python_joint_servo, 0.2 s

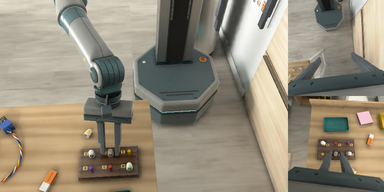R joints 86 37 -91 63 75 -68 -141, 849 -364 40, 37 -6 -93, -16 -99 0, 31. L joints 97 21 -71 100 101 -109 83, 556 51 249, 0 0 -100, 0 100 0, 128. Torso joints 636. Camera 1224 -287 797, -60 4 -80, 6 100 0
right.servo_j([1.506, 0.638, -1.580, 1.102, 1.303, -1.194, -2.464])
right.gripper.move(0.031)
left.servo_j([1.696, 0.359, -1.246, 1.749, 1.758, -1.909, 1.442])
left.gripper.move(0.128)
torso.move(0.636)

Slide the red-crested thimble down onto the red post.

right.servo_j([1.510, 0.635, -1.605, 1.096, 1.317, -1.175, -2.462])
left.servo_j([1.698, 0.359, -1.245, 1.748, 1.759, -1.911, 1.442])
torso.move(0.635)
